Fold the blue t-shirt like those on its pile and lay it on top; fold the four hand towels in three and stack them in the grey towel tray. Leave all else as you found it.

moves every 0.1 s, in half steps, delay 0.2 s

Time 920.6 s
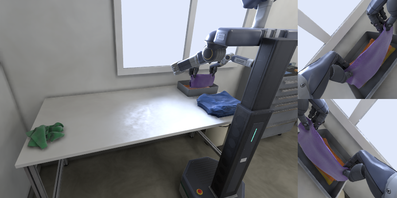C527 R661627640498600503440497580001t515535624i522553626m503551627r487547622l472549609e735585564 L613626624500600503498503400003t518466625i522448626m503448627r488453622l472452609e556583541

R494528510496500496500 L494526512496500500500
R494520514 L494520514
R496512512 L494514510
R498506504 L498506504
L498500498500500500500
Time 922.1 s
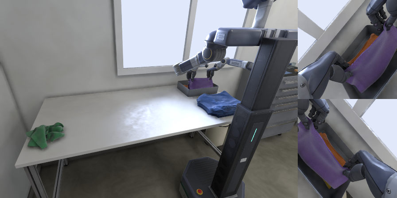C527 R659638647501600498440502580001t515535625i522552626m503551627r487547622l472549609e727585570 L610638631500600499498499400003t518466625i522448626m503448627r488453622l472452609e561583544

R492520522500500498500 L490520522
R492520520500500498500 L490520520498500500500
R494520520498500498500 L490520518
R494522520 L492522518
R494524518500500498500 L492524518498500500500
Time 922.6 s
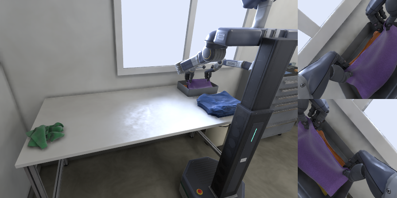C527 R657644654502600497441504580001t515535625i522552626m503551627r487547622l472549609e720584574 L608644638500600496498496400003t518466625i522448626m503448627r488453622l472452609e565582547

R494524516500500498500 L492524518
R494524516 L492524516
R496524514 L494524514m502517491
R496522510 L494522510
R496518506 L494518506
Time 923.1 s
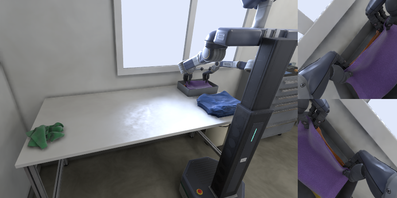C527 R655651659503600495441506580001t515535625i522552626m503551627r487547622l472549609e712584577 L606651643500600495498495400003t518467625i522448626m503448627r488453622l472452609e572581551

R498512504 L496512504
R500506500 L498506500t504454474
hold
hold
hold
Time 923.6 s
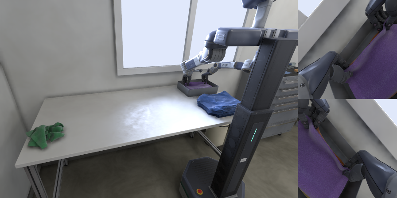C527 R654654661503600496441505580001t515535625i522552626m503551627r487547622l472549609e709584578 L606654645500600495498495400003t517467625i522448626m503449627r488453622l472452609e575581551

Rt506544476i496472486 Lt504455476l500499500
Rt504532485i497483492m502494495r500506501l499506501 Lt502466485i497517492m501508494r499493501l498494501
Rt501506497i499505500m501512500r500514501l498518501 Lt499491497i499495500m501491498r499482502l498483501
Rt499487500i497519499m500517499r499523500l500524500 Lt497512500i498482499m501483499r500480500l500477500
Rt498483500i494520499m500520499r501517500 Lt495516500i497480499m501481499r501482499l501483499
Rt499481501i497517498r501509499 Lt496517499i497483497m501484498l501491499
Rt499486500i499507500m500506500r501505499l501504499 Lt499507499i499493499m500493499r500494499l501495499
